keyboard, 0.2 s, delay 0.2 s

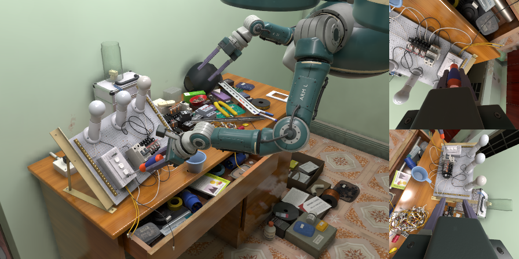R 41 477 1197, -71 69 -15, -69 -63 35, 42. L -129 639 872, -66 66 36, -9 41 -91, 25. Camera 909, 0 51 86, 100 0 0

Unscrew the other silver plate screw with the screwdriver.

L> s1 k17 e17 j10 x25
